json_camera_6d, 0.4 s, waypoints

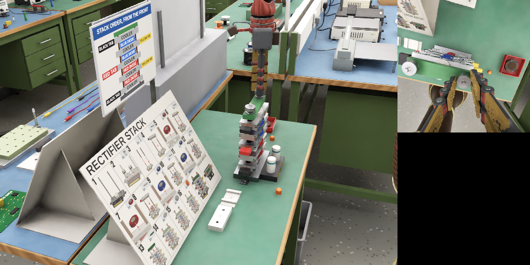R 177 -134 1202, 3 88 47, 8 -47 88, 28. Camera 703, -2 -88 -48
{"arm": {"position": [0.177, -0.134, 1.202], "rotation": [-0.997, -0.009, 0.081, 0.075, -0.473, 0.878], "gripper": 0.028}}

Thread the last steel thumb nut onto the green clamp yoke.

{"arm": {"position": [0.178, -0.135, 1.203], "rotation": [-0.962, -0.106, 0.252, 0.272, -0.465, 0.843], "gripper": 0.043}}
